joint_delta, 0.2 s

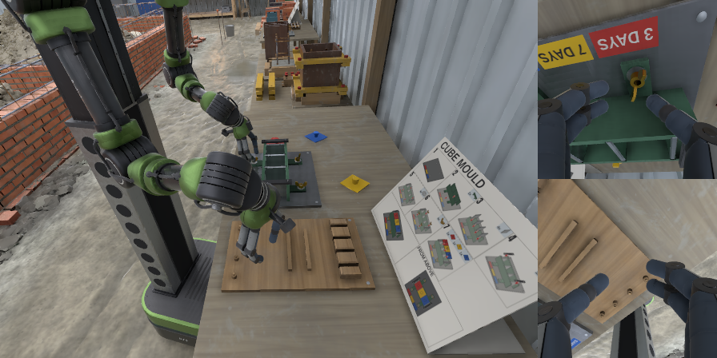R joints 23 7 104 42 -105 105, 494 -323 1013, 0 0 -100, -42 -91 0, 39, tips 0 -29 145, 12 28 147, -12 28 146. L joints -38 -31 120 -42 -99 -51, 297 174 916, 31 -2 -95, 6 100 0, 40, tips 0 29 145, 12 -28 147, -12 -28 147. Torso joints 772. Base. Camera 638 -702 1500, -25 76 -60, 96 27 -6

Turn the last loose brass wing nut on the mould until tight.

R500500501500500500499t500500500i500501500m500500500 L503509471502517512499t500500500i500500500m500500500 B500500500
